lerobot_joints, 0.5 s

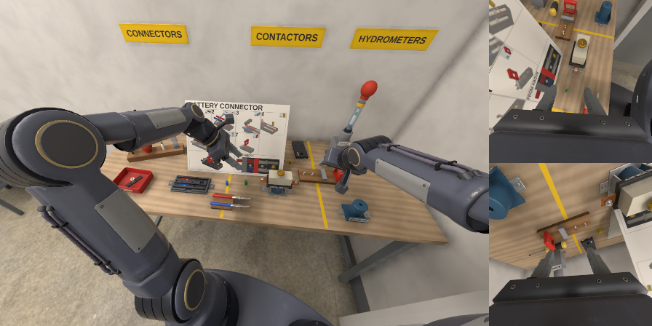R joints -34 22 -18 100 -27 31 33, 555 -102 153, 57 12 -81, -4 99 12, 65. L joints 14 10 4 101 20 59 92, 461 213 154, 24 -56 -79, -92 -39 0, 54. Torso joints 394. Base. Head 21 46. Camera 47 30 609, 65 25 -72, 36 -93 0
{"right_j1.pos": -34.0, "right_j2.pos": 21.9, "right_j3.pos": -18.0, "right_j4.pos": 100.1, "right_j5.pos": -27.0, "right_j6.pos": 30.8, "right_j7.pos": 32.8, "right_grip.pos": 59, "left_j1.pos": 13.9, "left_j2.pos": 10.1, "left_j3.pos": 3.8, "left_j4.pos": 100.7, "left_j5.pos": 19.7, "left_j6.pos": 58.9, "left_j7.pos": 91.5, "left_grip.pos": 49, "t1.pos": 393.7, "forward.pos": 0.0, "left.pos": 0.0, "turn_left.pos": 0.0, "pan.pos": 21.1, "tilt.pos": 45.9}

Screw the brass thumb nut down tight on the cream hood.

{"done": true}
